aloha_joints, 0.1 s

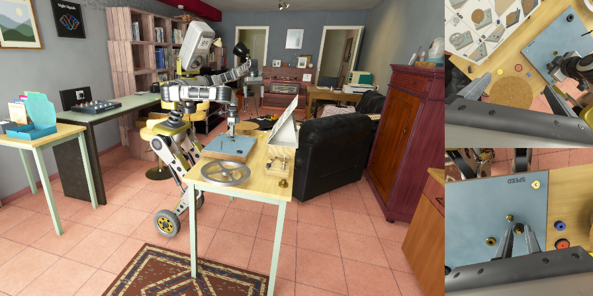R joints 93 -7 -108 97 -90 72 -88, 299 105 77, 1 0 -100, -20 98 0, 25. L joints 114 71 -88 117 -71 93 -2, 383 267 309, 17 -20 -97, -77 -64 0, 110. Torso joints 293. Base. Camera 837 -1321 581, -36 85 -37, 92 40 2
[1.996, 1.248, -1.543, 2.037, -1.238, 1.627, -0.029, 1.00, 1.616, -0.126, -1.877, 1.695, -1.575, 1.258, -1.530, 0.22, 0.293, 0.000, 0.000, 0.000]

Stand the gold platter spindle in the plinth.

[1.995, 1.249, -1.544, 2.038, -1.239, 1.625, -0.029, 1.00, 1.642, -0.106, -1.842, 1.704, -1.538, 1.282, -1.532, 0.22, 0.293, 0.000, 0.000, 0.000]
